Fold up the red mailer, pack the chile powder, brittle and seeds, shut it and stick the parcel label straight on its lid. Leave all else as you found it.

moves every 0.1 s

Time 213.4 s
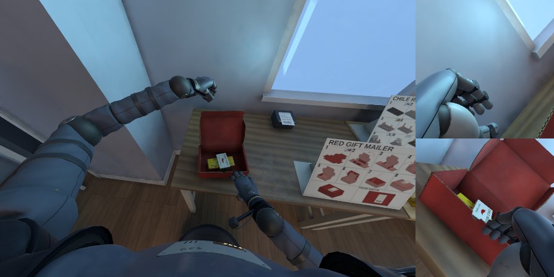C552 R529655303490594532475467591070t515505625i521589626m504590625r487590621l472592608e595616207 L504595391523591535450542425019t515470625i521436625m504436626r487435622l472433609e411572315 E505552

R501517502501500500500 L537507507500501500500
R502516506 L545515508501501500500
R502512509 L537528506501501500500
R500507509 L521540502
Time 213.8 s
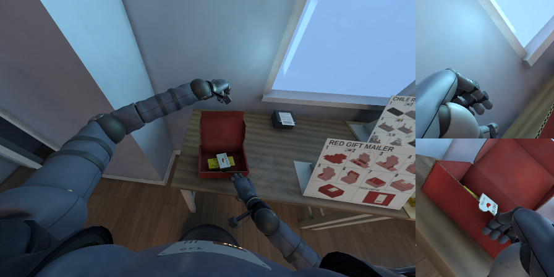C552 R530662306490594533475466591070t515505625i521589626m504590625r487590621l472592608e593617207 L520602394524591535448542426019t515470625i521436625m504436626r487435622l472433609e426575319 E505552

R498503505e501501506 L507539499
Re502499503 L500529497
L499516489499502501500
R501500499 L501507480496504503500
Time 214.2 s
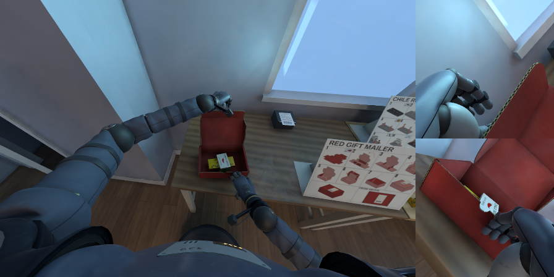C552 R530663307491594532475466591070t515505625i521589626m504590625r487590621l472592608e594618209 L522615392524591534447542426019t515470625i521436625m504436626r487435622l472433609e429582316 E505552

L502503474495506504500e489493501
L502503471495507504500e489492501
L501504469494507504500e490493501
L502502469493508505500
